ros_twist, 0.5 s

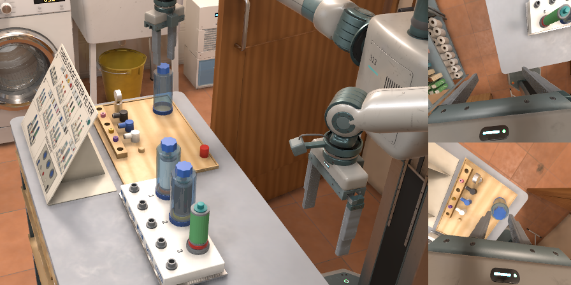R 523 -595 204, 0 0 -100, -88 -48 0, 50. L 468 352 307, 0 0 -100, 0 -100 0, 128. Base. Camera 1021 1113 1110, -31 -76 -57, -94 34 6

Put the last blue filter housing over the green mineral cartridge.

right_twist: {linear: {x: 0.001, y: 0.000, z: -0.060}, angular: {x: 0.00, y: 0.00, z: 0.00}}
right_gripper: {position: 0.050}
left_twist: {linear: {x: 0.000, y: 0.000, z: 0.000}, angular: {x: 0.00, y: 0.00, z: 0.00}}
left_gripper: {position: 0.128}
cmd_vel: {linear: {x: 0.000, y: 0.000}, angular: {z: 0.000}}
